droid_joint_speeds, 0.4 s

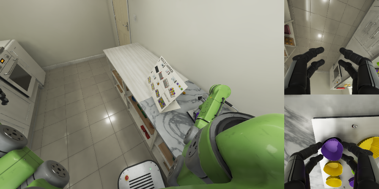R joints 55 -14 78 46 111 155 147, 304 -533 43, -10 5 -99, 1 -100 -5, 45, tips 18 -30 147, 18 31 146, -18 31 147, -18 -31 146. L joints 38 41 68 21 57 -143 -44, 555 564 325, 27 21 -94, -47 88 6, 38, tips 18 27 146, 18 -27 147, -18 -26 146, -18 26 146. Torso joints 700. Base. Head -17 49. Camera 107 -22 684, 63 -19 -75, -29 -96 0

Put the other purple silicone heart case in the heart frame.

[0.01, -0.01, -0.02, 0.04, 0.03, -0.02, 0.01, 0.40, 0.000, -0.040, 0.000, 0.000, 0.041, 0.000, 0.000, 0.038, 0.001, 0.000, -0.036, 0.001, 0.00, 0.00, 0.00, 0.00, 0.00, 0.00, 0.00, 0.70, 0.000, 0.000, 0.000, 0.000, 0.000, 0.000, 0.000, 0.000, 0.000, 0.000, 0.000, 0.000, 0.000, 0.000, 0.000, 0.000, 0.00, 0.00]
